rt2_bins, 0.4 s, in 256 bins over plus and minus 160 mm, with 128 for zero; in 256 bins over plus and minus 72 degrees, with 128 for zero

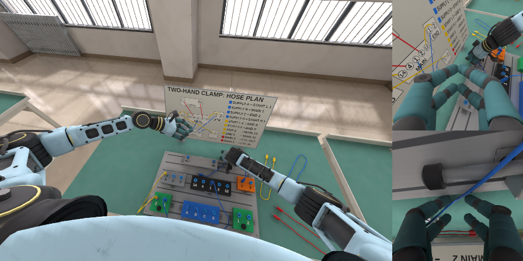R 503 -119 16, 42 -5 -90, 12 99 0, 21, tips 18 -18 131, 19 19 131, -19 19 131, -19 -19 131. L 482 121 257, 33 -73 -60, -91 -41 0, 0, tips 19 7 131, 19 -6 130, -19 -7 130, -19 6 130. Base. Camera 126 15 765, 58 11 -81, 18 -98 0

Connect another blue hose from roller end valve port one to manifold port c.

0 128 127 127 128 128 129 218 128 131 129 128 124 128 128 124 128 128 131 128 128 128 128 128 128 128 255 128 128 128 128 128 128 128 128 128 128 128 128 128 128 128
